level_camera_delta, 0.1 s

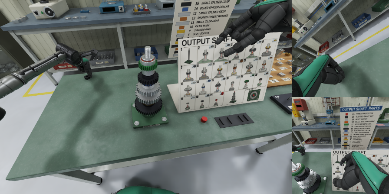R 200 131 290, -61 79 7, 10 0 99, 32, tips 16 15 125, 15 79 126, 6 44 74, -10 40 66, -21 39 60. L -352 412 555, 0 100 0, 30 0 -95, 0, tips 15 -40 125, 17 -52 126, 6 -44 74, -10 -40 66, -21 -39 59. Base. Camera 431, -2 75 66, 100 3 0

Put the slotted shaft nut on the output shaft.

R500500500500500500499t500500500i500500500m500500500r500500500l500501499 L494484497500500500500t501493497i502510497m500500498r500500499l500500499 B500500500
